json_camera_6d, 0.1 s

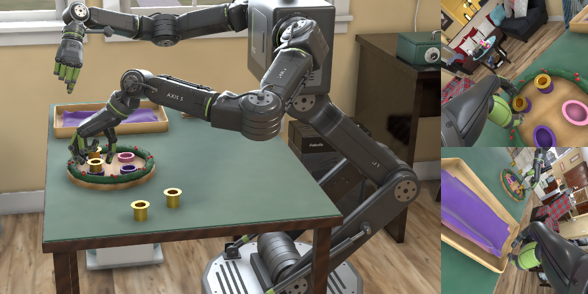R -442 -174 2069, -25 92 31, 21 36 -91, 5, tips 15 32 124, 16 61 125, 6 44 74, -10 40 66, -22 39 60. L -299 27 1689, -4 92 39, 100 3 3, 46, tips 14 -16 124, 24 -77 125, 6 -78 125, -10 -41 66, -22 -40 59. Base. Camera 720, 1 -93 -38
{"right": {"position": [-0.442, -0.174, 2.069], "rotation": [0.945, 0.158, 0.287, 0.214, 0.364, -0.906], "gripper": 0.005, "thumb": [0.015, 0.032, 0.124], "index": [0.016, 0.061, 0.125], "middle": [0.006, 0.044, 0.074], "ring": [-0.010, 0.040, 0.066], "little": [-0.022, 0.039, 0.060]}, "left": {"position": [-0.299, 0.027, 1.689], "rotation": [-0.014, -0.392, 0.920, 0.999, 0.034, 0.030], "gripper": 0.046, "thumb": [0.014, -0.016, 0.124], "index": [0.024, -0.077, 0.125], "middle": [0.006, -0.078, 0.125], "ring": [-0.010, -0.041, 0.066], "little": [-0.022, -0.040, 0.059]}, "base": [0.000, 0.000, 0.000]}

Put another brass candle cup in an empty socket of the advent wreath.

{"right": {"position": [-0.442, -0.174, 2.069], "rotation": [0.945, 0.159, 0.287, 0.214, 0.364, -0.907], "gripper": 0.005, "thumb": [0.015, 0.033, 0.124], "index": [0.015, 0.061, 0.125], "middle": [0.006, 0.044, 0.074], "ring": [-0.010, 0.040, 0.066], "little": [-0.021, 0.039, 0.060]}, "left": {"position": [-0.286, 0.014, 1.662], "rotation": [-0.014, -0.384, 0.923, 0.999, 0.024, 0.025], "gripper": 0.047, "thumb": [0.015, -0.015, 0.124], "index": [0.024, -0.078, 0.125], "middle": [0.006, -0.078, 0.126], "ring": [-0.010, -0.041, 0.066], "little": [-0.021, -0.039, 0.060]}, "base": [0.000, 0.000, 0.000]}
